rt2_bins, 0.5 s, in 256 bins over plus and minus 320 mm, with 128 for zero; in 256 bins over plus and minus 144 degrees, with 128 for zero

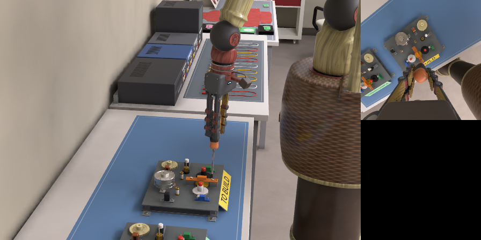R 333 346 217, 5 1 -100, -32 -95 -2, 32. Base. Camera -23 1661 847, 31 -86 -41, -94 -34 0

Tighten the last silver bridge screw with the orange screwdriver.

0 130 124 128 128 128 178 216 128 128 128
